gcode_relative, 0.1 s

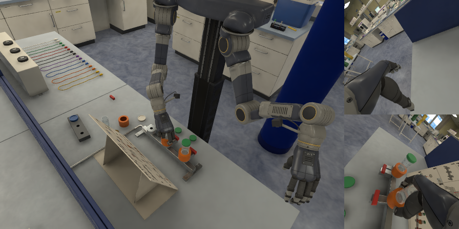R 390 149 108, -1 0 -100, 33 95 0, 51, tips 15 13 124, 24 78 125, 6 79 125, -9 41 57, -21 40 53. L 343 660 283, -1 0 -100, -87 -50 0, 96, tips 15 12 123, 21 -106 124, 4 -106 125, -13 -107 122, -28 -104 102. Base. Camera 875 627 895, -53 -50 -68, -71 70 4

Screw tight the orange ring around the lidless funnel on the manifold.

T1 G91 G1 X0.3 Y0.0 Z-1.0 A0.1 B0.0 C-10.4 S36.1
